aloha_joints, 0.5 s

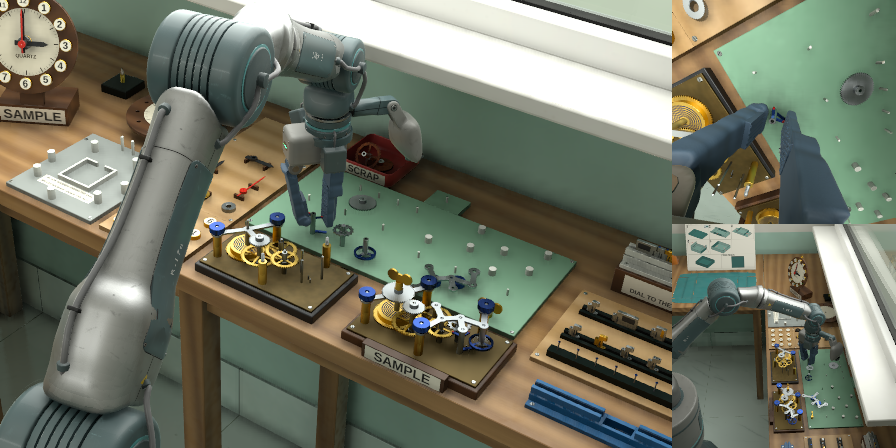R joints 3 41 78 0 61 142, 676 -32 24, 0 0 -100, 57 -82 0, 21. Torso joints 25. Base. Camera -617 -439 934, 79 24 -56, 32 -95 5
[0.048, 0.708, 1.357, -0.002, 1.069, 2.486, 0.24, 0.025, 0.000, 0.000, 0.000]

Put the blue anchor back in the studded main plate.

[0.047, 0.711, 1.366, -0.002, 1.057, 2.486, 0.24, 0.025, 0.000, 0.000, 0.000]
